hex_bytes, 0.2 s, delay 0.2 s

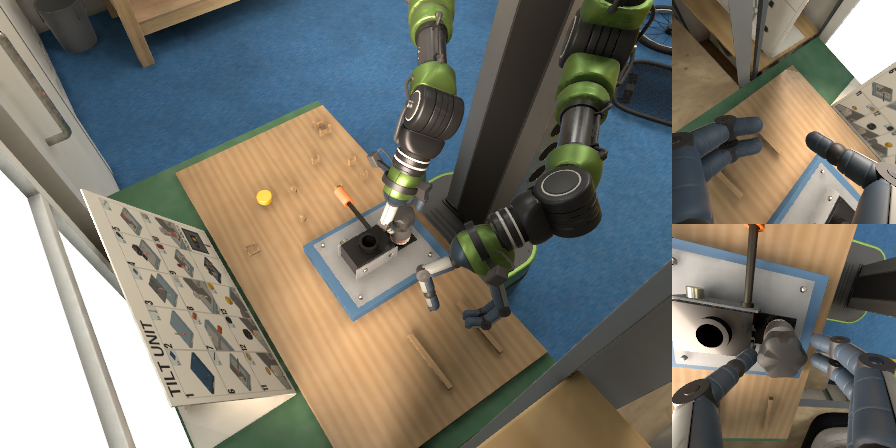R 103 766 531, 6 100 7, 66 -9 75, 56, tips 0 -37 145, 12 36 146, -12 36 146. L 146 683 283, -37 76 -53, -93 -24 29, 40, tips 0 29 130, 12 -28 130, -12 -28 131. Base. Camera 886, -3 83 56, 100 4 0

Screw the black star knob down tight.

8008008008008008008E0800800800800800800800800800800800800800800800AF6800800800800800800800800800800800800
